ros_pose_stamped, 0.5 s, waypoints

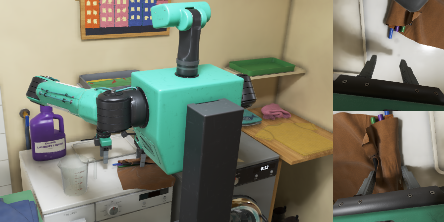R 541 -78 18, 0 7 -100, 99 -16 -1, 60. L 577 96 59, 6 -1 -100, -99 13 -6, 55. Base. Camera -1005 691 991, 80 -47 -38, -49 -87 5
right_pose: {position: {x: 0.5407, y: -0.0779, z: 0.0177}, orientation: {x: -0.761, y: -0.647, z: -0.025, w: 0.028}}
right_gripper: {position: 0.0603}
left_pose: {position: {x: 0.5775, y: 0.0963, z: 0.0592}, orientation: {x: -0.659, y: 0.751, z: -0.024, w: 0.019}}
left_gripper: {position: 0.0549}
base: {forward: 0.0000, left: 0.0000, turn_left: 0.000}

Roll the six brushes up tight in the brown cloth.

right_pose: {position: {x: 0.5410, y: -0.0781, z: 0.0172}, orientation: {x: -0.761, y: -0.647, z: -0.026, w: 0.026}}
right_gripper: {position: 0.0528}
left_pose: {position: {x: 0.5773, y: 0.0958, z: 0.0590}, orientation: {x: -0.659, y: 0.751, z: -0.023, w: 0.020}}
base: {forward: -0.0001, left: -0.0001, turn_left: 0.000}
